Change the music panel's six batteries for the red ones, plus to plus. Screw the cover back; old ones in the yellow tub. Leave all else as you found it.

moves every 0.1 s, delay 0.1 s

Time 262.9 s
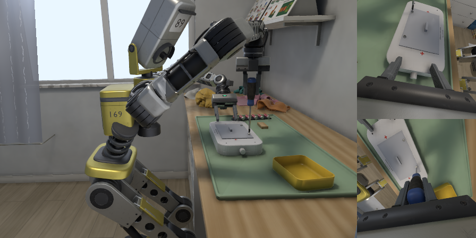C515 R562542488500600500595500468029e527495426 L551579536500566425400500500070e499534626

R502500500500558500500
R501500500500558500500e489486507
R501500500500558500500
R501500499499558500500
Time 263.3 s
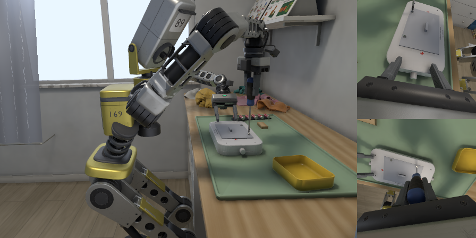C515 R562542488500600500536500407029e522489429 L551579536500566425400500500070e499534626

R501500499500558500500e497497502
R500500500500558500500e501502498
R500501499500558500500e501502498
R500501499500558500500e501501498
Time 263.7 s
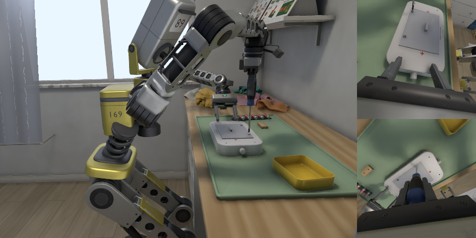C515 R562542488500600500452500412029e520487430 L551579536500566425400500500070e499534626

R500501500500558500500e500500499
R500502500500554501500e499499500
R500504500500534500500
R501505500500509500500
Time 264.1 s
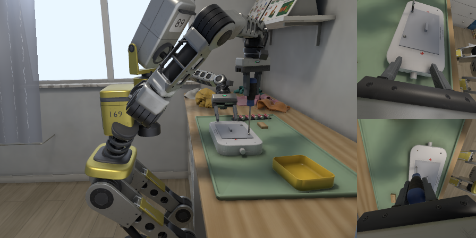C515 R562543487500600500404500473029e520487429 L551579536500566425400500500070e499534626

R501504500500478500500
R501502501500454500500
R501502501500443500500e512515493
R502502501500441501500
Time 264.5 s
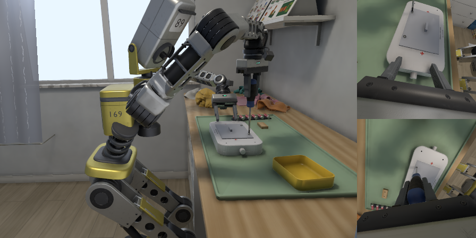C515 R562544488501600500422500438029e522490428 L551579536500566425400500500070e499534626

R502502500500441501500e511514494
R501502500500441501500
R500502501500441500500e507510497
R501502501500441501500
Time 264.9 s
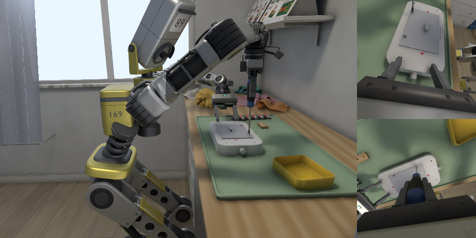C515 R562544488501600500497500400029e527496426 L551579536500566425400500500070e499534626

R501502501500440501500e508511498
R500502500500440501500
R499502500500441500500
R500502500500441500500e508512498
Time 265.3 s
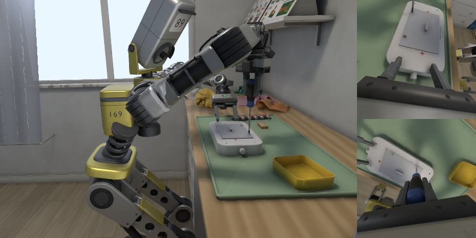C515 R562544488500600500575500434029e530500425 L551579536500566425400500500070e499534626

R500502500500441501500
R500502500499441501500e507512500
R500502500499441500500
R500502500500440500500e506511500
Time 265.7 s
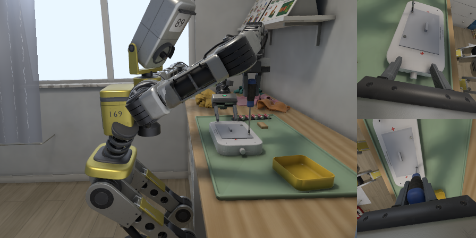C515 R562544488500600500599500515029e533505424 L551579536500566425400500500070e499533626

R500502499500440500500e503506499
R500502499500441500500e501502499
R500502499499441500500e501503499
R500502499499441500500e500500500
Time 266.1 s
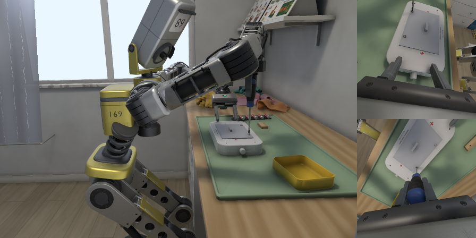C515 R562544488500600501552499585029e535508424 L551579536500566425400500500070e499534626

R501502499500441500500e501502500
R501502499500445500500e499499499
R501502499500465500500
R501502500499486500500e499497501
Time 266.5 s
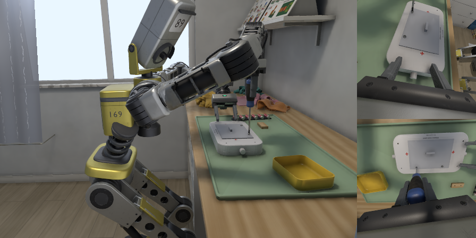C515 R562544488500600500475500597029e535508424 L551579536500566425400500500070e499534626

hold
hold
R501499500
R501496500500504500500
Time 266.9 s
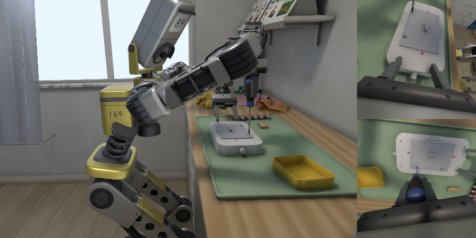C515 R562544488500600500469500595029e534507424 L551579536500566425400500500070e499534626

R501495500500524500500
R500498501500546500500e494489502
R501500501500556500500
R501500501500558500500e493487502
